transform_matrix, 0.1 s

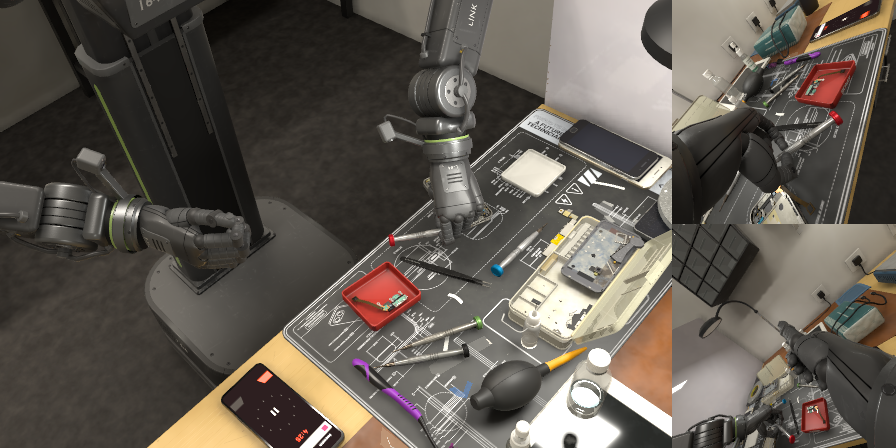R 466 -183 230, 25 97 -4, 96 -25 -10, 0, tips 54 81 67, 19 49 74, 4 50 78, -10 46 74, -25 43 64. L 542 59 20, -4 -5 -100, -83 56 0, 0, tips 15 -28 90, 16 -45 92, 6 -37 53, -9 -35 47, -18 -35 43. Base. Camera 937 -415 763, -53 39 -75, 69 72 -11
right matrix: 0.103 0.962 0.252 0.466 0.013 -0.255 0.967 -0.183 0.995 -0.096 -0.039 0.230; gripper: 0.000; thumb: 0.054 0.081 0.067; index: 0.019 0.049 0.074; middle: 0.004 0.050 0.078; ring: -0.010 0.046 0.074; little: -0.025 0.043 0.064
left matrix: -0.564 -0.825 -0.035 0.542 -0.824 0.565 -0.046 0.059 0.058 0.003 -0.998 0.020; gripper: 0.000; thumb: 0.015 -0.028 0.090; index: 0.016 -0.045 0.092; middle: 0.006 -0.037 0.053; ring: -0.009 -0.035 0.047; little: -0.018 -0.035 0.043
base: 0.000 0.000 0.000

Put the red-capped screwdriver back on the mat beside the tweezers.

right matrix: 0.103 0.962 0.252 0.466 0.015 -0.255 0.967 -0.183 0.995 -0.096 -0.041 0.230; ring: -0.010 0.046 0.073
left matrix: -0.564 -0.825 -0.035 0.542 -0.824 0.565 -0.046 0.060 0.058 0.003 -0.998 0.020; gripper: 0.001; thumb: 0.016 -0.034 0.088; index: 0.017 -0.039 0.089; little: -0.018 -0.035 0.042
